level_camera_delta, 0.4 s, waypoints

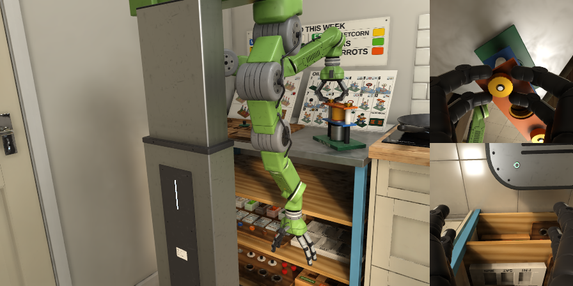R 250 733 1132, 0 100 0, -76 0 64, 126, tips 18 -74 147, 18 74 147, -18 74 147, -18 -74 147. L 469 224 1418, 0 100 0, 93 0 -37, 20, tips 18 18 131, 18 -18 131, -18 -19 131, -18 18 131. Base. Camera 1247, -1 25 97, 100 6 0

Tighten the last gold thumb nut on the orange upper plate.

R500500500500500500500i500500500r500500500 L500501501500425500498t500500500i500501500m500501499r500499500 B500500500
